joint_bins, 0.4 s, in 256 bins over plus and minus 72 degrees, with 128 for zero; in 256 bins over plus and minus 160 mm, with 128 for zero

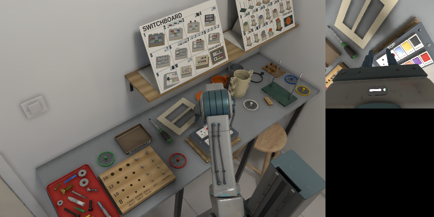R joints 111 48 -16 89 35 41 -30, -228 -535 110, 7 -22 -97, -88 45 -17, 37. Torso joints 551. Base. Camera 376 156 1182, -33 -59 -74, -88 48 0

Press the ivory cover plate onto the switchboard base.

122 145 119 105 138 138 175 87 128 128 128 128
